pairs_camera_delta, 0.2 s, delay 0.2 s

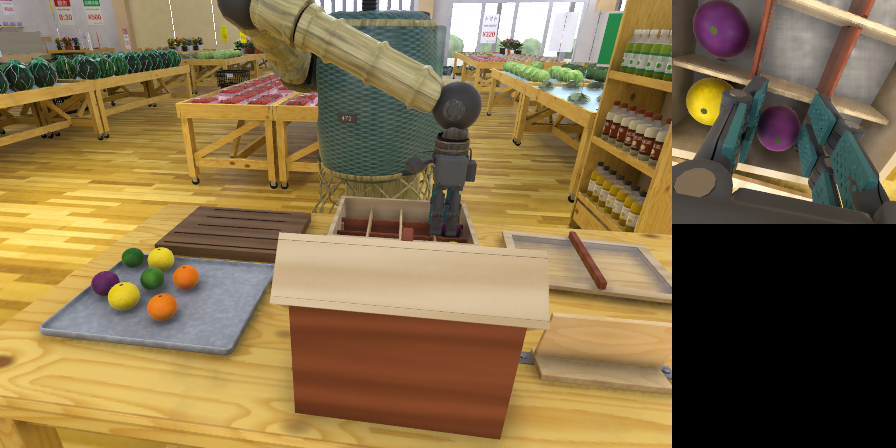R 219 -4 853, 0 91 42, 15 -42 89, 39. Base. Camera 423, 0 -91 -42

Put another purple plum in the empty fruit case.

position x=+0 y=+0 z=+0 rotation rx=-0.1 ry=+0.0 rz=-0.1 grip=+6 | base forward=+0 left=+0 turn_left=+0.0
